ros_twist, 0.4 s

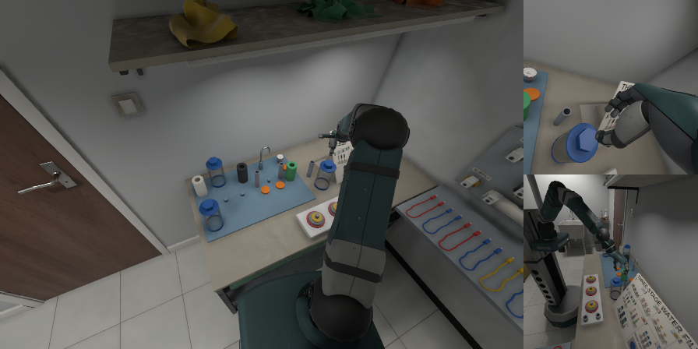R 668 -290 246, 0 0 -100, 90 -45 0, 38, tips 15 21 124, 23 75 125, 6 74 125. Base. Head -10 49. Camera 16 159 893, 65 -11 -75, -17 -98 0

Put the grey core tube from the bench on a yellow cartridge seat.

twist: {linear: {x: 0.109, y: 0.092, z: -0.154}, angular: {x: 0.00, y: 0.01, z: 0.19}}
gripper: {position: 0.039}
thumb: {thumb_x: 0.000, thumb_y: -0.004, thumb_z: 0.000}
index: {index_x: 0.000, index_y: 0.000, index_z: 0.000}
middle: {middle_x: 0.000, middle_y: 0.001, middle_z: 0.000}
cmd_vel: {linear: {x: 0.000, y: 0.000}, angular: {z: 0.000}}
head: {pan: 0.00, tilt: 0.00}
